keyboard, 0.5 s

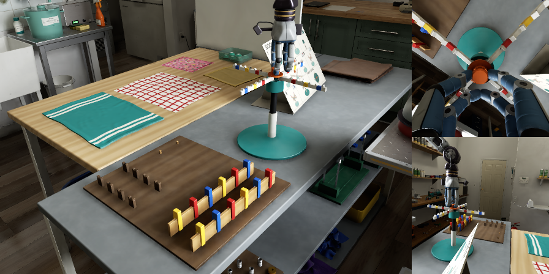R 222 371 1082, 0 100 -1, 1 1 100, 21, tips 18 -19 147, 18 19 147, -18 5 142, -18 -5 142. Base. Camera 1499, -2 49 87, 100 4 0

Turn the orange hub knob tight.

> a3 s8 e27 l1 x17 thumb 0 8 -7 index 0 -10 -11 middle 0 -8 -8 ring 0 9 -7
